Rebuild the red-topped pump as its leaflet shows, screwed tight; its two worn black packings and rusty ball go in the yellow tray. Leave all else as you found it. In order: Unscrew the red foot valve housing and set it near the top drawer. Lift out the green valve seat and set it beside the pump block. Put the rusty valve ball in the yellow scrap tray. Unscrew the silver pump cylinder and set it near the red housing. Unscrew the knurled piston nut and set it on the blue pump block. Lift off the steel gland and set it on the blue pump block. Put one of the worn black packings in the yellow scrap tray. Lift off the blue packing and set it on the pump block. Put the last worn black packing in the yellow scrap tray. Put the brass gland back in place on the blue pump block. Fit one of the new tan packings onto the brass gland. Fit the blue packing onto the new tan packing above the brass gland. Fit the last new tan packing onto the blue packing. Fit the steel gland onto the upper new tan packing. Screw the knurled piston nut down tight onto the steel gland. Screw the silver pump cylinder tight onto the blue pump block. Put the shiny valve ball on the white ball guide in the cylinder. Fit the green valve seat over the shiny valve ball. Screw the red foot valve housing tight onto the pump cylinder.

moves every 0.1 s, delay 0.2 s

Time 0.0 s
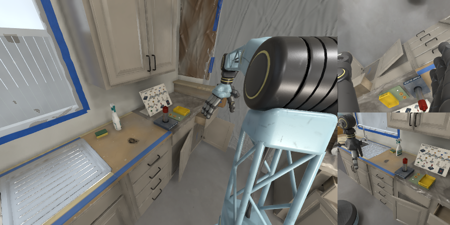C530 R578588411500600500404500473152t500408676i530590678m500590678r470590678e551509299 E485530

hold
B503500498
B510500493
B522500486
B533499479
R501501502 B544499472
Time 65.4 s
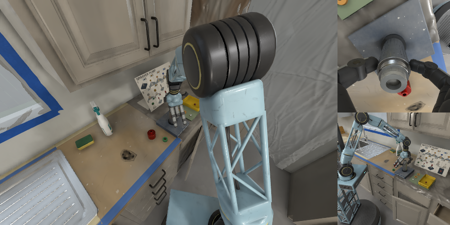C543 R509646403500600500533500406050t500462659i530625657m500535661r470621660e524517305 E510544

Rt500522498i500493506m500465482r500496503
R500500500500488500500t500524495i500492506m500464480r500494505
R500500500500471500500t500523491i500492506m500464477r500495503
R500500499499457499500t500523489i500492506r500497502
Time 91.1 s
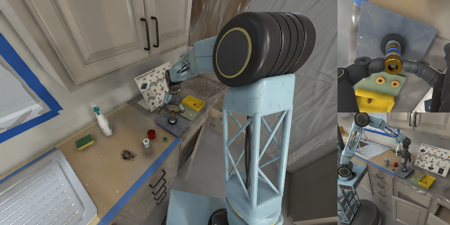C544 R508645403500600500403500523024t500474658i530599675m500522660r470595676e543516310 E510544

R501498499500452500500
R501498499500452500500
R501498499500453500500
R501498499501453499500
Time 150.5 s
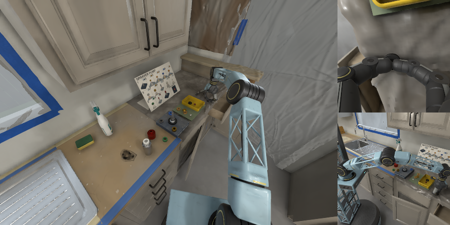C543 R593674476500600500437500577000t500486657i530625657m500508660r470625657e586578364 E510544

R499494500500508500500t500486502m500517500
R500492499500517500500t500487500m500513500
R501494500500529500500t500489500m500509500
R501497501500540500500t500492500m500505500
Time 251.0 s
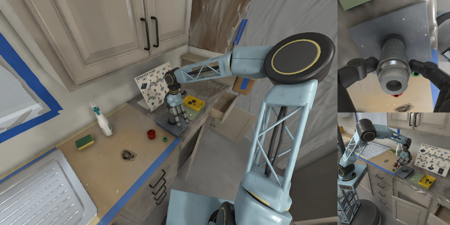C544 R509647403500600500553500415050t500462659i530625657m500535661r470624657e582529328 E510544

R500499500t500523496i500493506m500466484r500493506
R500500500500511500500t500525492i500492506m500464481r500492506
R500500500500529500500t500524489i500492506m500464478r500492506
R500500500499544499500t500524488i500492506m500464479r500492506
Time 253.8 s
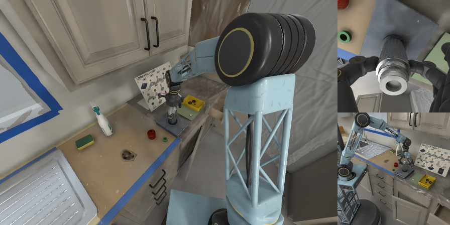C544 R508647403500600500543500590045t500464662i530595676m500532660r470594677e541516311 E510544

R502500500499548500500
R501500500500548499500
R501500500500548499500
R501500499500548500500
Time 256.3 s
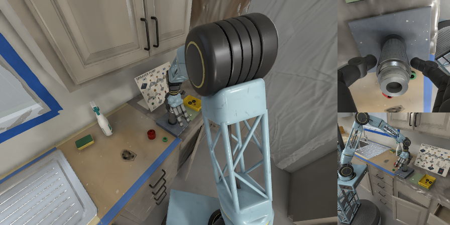C543 R509647403500600500575500433061t500457668i530622660m500541670r470623658e528517307 E510544

R500500500501453500500
R500500500501452501500i500504497
R501499500500452501500
R501499500500452500500i500502498
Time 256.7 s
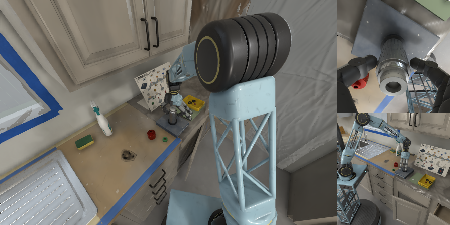C543 R509647403500600500600500494059t500458667i530622659m500540669r470625657e533516308 E510544

R500500500500453500500
R500500500500453500500
R500500500500453500500
R500500500500452501500
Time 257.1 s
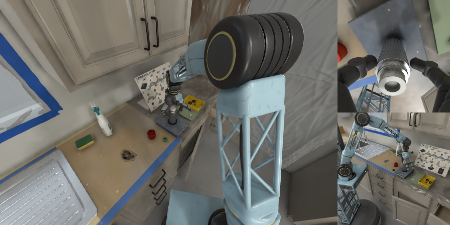C543 R509647403500600500582500557060t500457667i530625657m500540669r470625657e538516310 E510544

R500500500500452501500
R501500500500452500500
R500500500500452500500
R499499499500452500500
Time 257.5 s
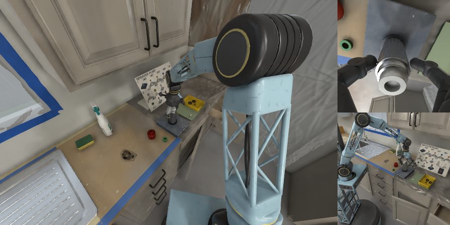C543 R509647403500600500529500596060t500457667i530625657m500540669r470625657e543516312 E510544

R500499500500451501500
R500499500500451500500
R500500500500451500500
R500500500500450500500
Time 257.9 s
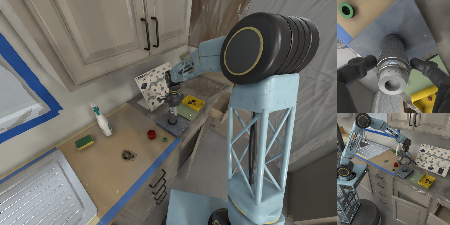C543 R509647403500600500462500593060t500457667i530625657m500540669r470625657e548517314 E510544

R501500499500450501500
R501500500500451501500e519503507
R500500500500451500500
R500500500500450500500
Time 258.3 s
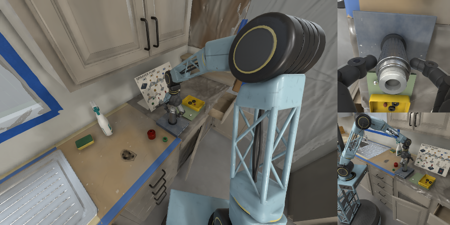C544 R509647403500600500412500547060t500457667i530625657m500540669r470625657e555518316 E510544

R500500499500450500500
R501500499500451500500
R501500500500451500500
R500500500500450501500
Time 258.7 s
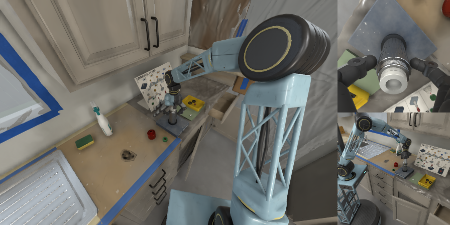C543 R509647403500600500402500479060t500457667i530625657m500540669r470625657e561519319 E510544

R500499500500450501500
R500500500500451500500
R500500500501451500500
R500500500501450500500
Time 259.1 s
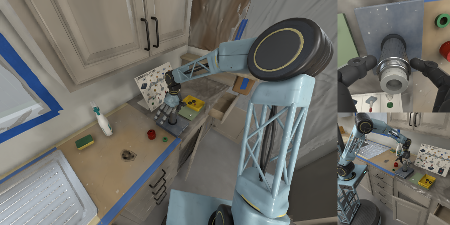C543 R509647403500600500438500421060t500457667i530625657m500540669r470625657e568522322 E510544

R501500499500449500500
R501500500500449500500t500502497m500498497
R500500501500451500500t500505493m500495493
R500499500500455501500t500505493m500495493
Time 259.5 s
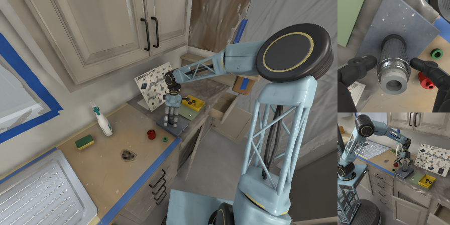C543 R509647403501600500504500400059t500457667i530625657m500540669r470625657e576526325 E510544

R500500500500471500500m500496494
Rt500501499m500501500
R500500499500499500500t500507503i500496503m500486497r500496503
R500499499t500517500i500493506m500471490r500493506
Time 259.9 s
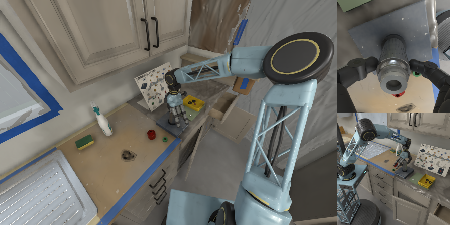C544 R509647403500600500553500415051t500462660i530625657m500536661r470625657e581529328 E510544

Rt500525495i500493506m500462481r500492506
R500500500500510500500t500525493i500492506m500464481r500492506
R500501500499526500500t500525488i500492506m500464477r500492506
R499501499499541500500i500492506r500492505
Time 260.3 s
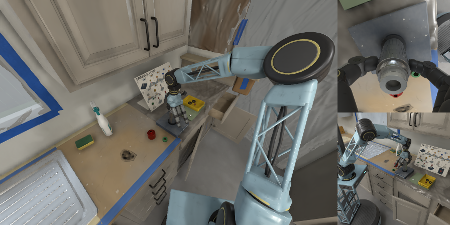C543 R509647403500600501552501415046t500463663i530618662m500533662r470617663e582529327 E510544

R499501500499549499500i500492505m500464478r500492505
R499500500499551499500i500492505r500492505
R499500500499551500500i500492505r500492504
R499500500499550500500i500492505r500492504
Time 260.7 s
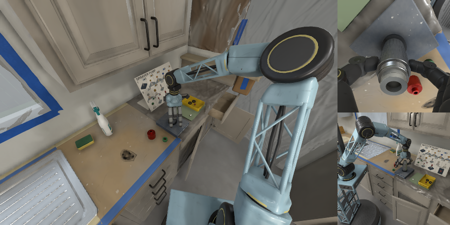C543 R509647403500600501498501400046t500464662i530608670m500534661r470608669e573524324 E510544

R499500500499550500500i500493503m500464479r500493504
R499500501499550500500
R499500501499550500500i500497501r500496503
R499500501499550500500i500497501r500496502
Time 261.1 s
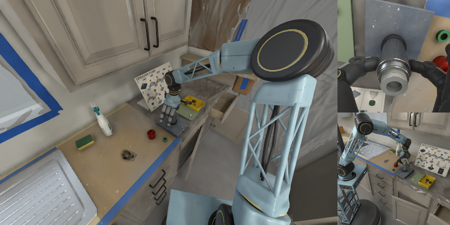C543 R509647403500600500434500425046t500464661i530598675m500534661r470599674e566521320 E510544

R499500501500549500500
R500500502500549500500
R500500502499550500500
R500500502499550500500
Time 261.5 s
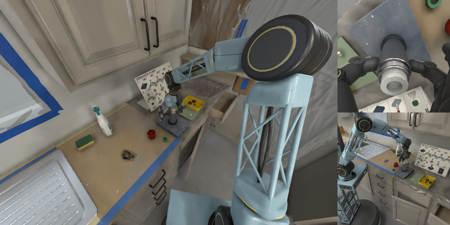C543 R508647403500600501401500485046t500464661i530595676m500534661r470595676e558518317 E510544

R500500502500550500500
R501500502500550500500
R501500502500550500500
R501500502500550500500
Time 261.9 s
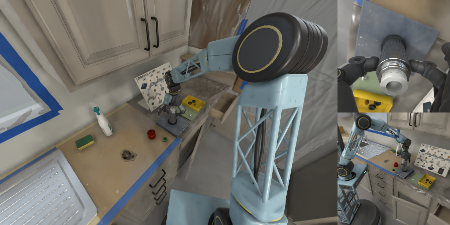C543 R508647403500600500414500552046t500464661i530595676m500534661r470594676e552517315 E510544

R502500502500550500500
R502500502500550500500
R502500501500549500500e491500497
R502500501500548500500
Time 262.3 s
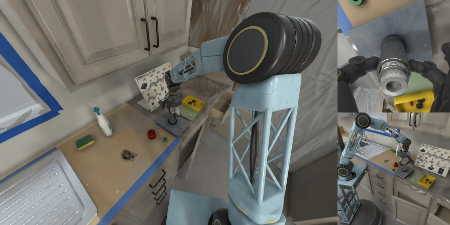C543 R508647403500600500468500595046t500464661i530595676m500534661r470594676e546517313 E510544

R502500501500548500500m500465481
R503500500500548500500
R503500500500548500500
R503500500500548500500
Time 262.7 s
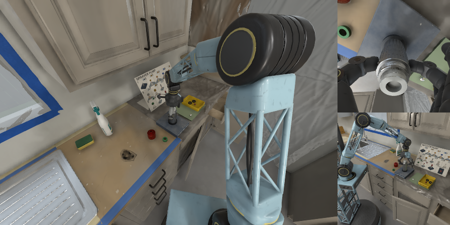C543 R508647403500600500534500594046t500464661i530595676m500533661r470594676e542516311 E510544

R502501500500548500500
R502501499500547500500
R502501499500547500500
R502501499500545500500
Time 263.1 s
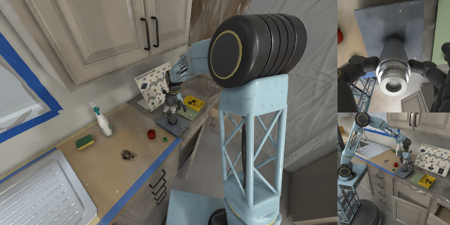C543 R508647404500600500585500553046t500464661i530595676m500533661r470594676e537516310 E510544

R502501499499540500500
R502501499499534500500
R501501499500528499500
R501500499500524499500
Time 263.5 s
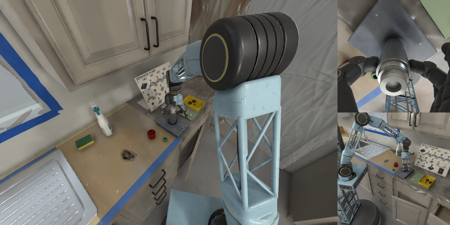C543 R509647404499600500600501496046t500464661i530595676m500533661r470594676e532516308 E510544

R501501499500521500500
R501501499500518500500
R501500499500516500500
R501501499499515500500
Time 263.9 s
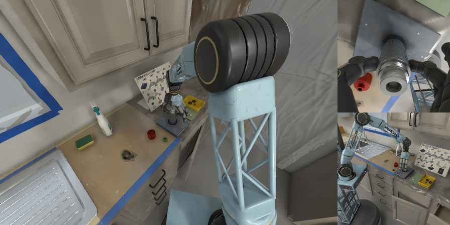C544 R509647403500600500593500463046t500464661i530595676m500533661r470594676e530516307 E510544

R500501499500515500500
R500500499500514499500
R500500499500513499500
R500501499500512500500
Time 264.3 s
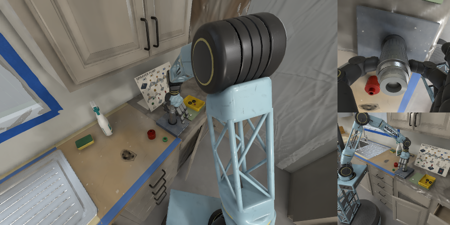C544 R509647403500600500584501445046t500464661i530595676m500533661r470594676e528517307 E510544

R500500499500510500500
R500500499500507500500
R500501499500505500500
R500500499500505500500
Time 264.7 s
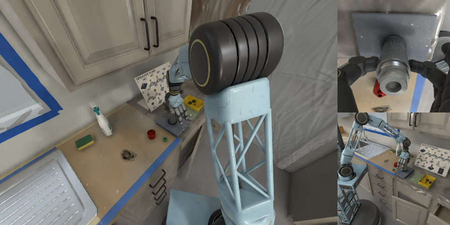C543 R509647403500600500575500434046t500464661i530595676m500533661r470594676e527517307 E510544

R500500500500500500500
hold
Rt500524489m500465483
hold
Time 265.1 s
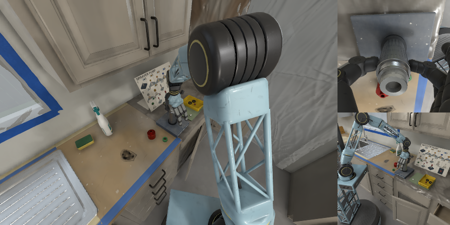C544 R509647403499600500574501433046t500464661i530595676m500533661r470594676e527517307 E510544

hold
R500500499500503500500
R500500499499505499500
R500500499499505499500
hold
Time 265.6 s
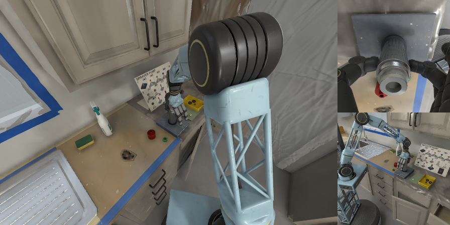C544 R509647403500600500573501431046t500464661i530595676m500533661r470594676e527517307 E510544

hold
hold
R500500499500499500500t500513495m500481493
R500500499500496500500t500499500m500499500
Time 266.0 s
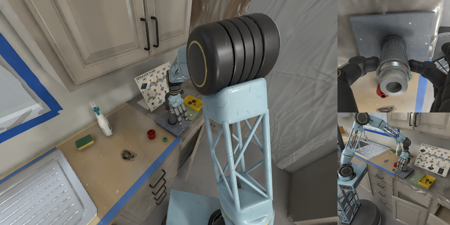C544 R509647403500600500571500430046t500464661i530595676m500533661r470594676e527517307 E510544

Rt500499501m500499500
Rt500500502m500499500
Rt500500503m500499500
Rt500500503m500501500
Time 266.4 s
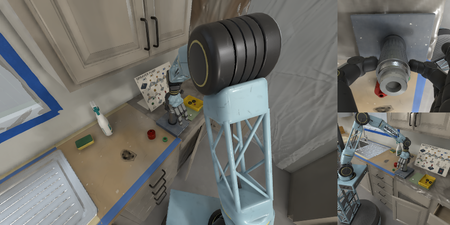C543 R509647403500600500574500433051t500461664i530595676m500535662r470594676e527517307 E510544

R500500500t500495507i500502499m500505504r500502499
Rt500493509i500514493m500510512r500515492
Rt500495507i500520489r500517491
R500497500t500498503m500503506r500516490
R500492500t500501499i500515489m500498501r500515489
R500482500t500502497i500511491m500498499r500513491
